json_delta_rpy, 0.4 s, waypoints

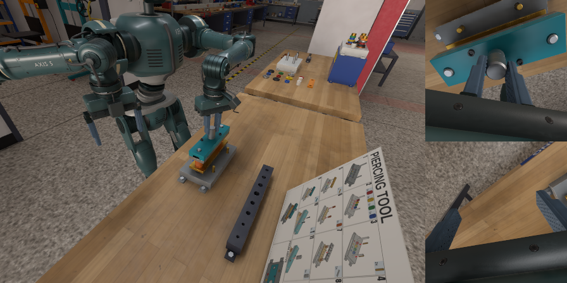R 338 -346 203, 0 1 -100, 17 98 1, 104. L 459 -90 159, 0 0 -100, -32 -95 0, 26. Base. Camera 829 -537 549, -50 62 -61, 75 66 6

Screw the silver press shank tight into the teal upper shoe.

{"right": {"position": {"x": 0.0, "y": -0.1, "z": 0.0}}, "left": {"rotation": {"roll": 0.0, "pitch": 0.1, "yaw": -16.7}, "grip": 0.14}}
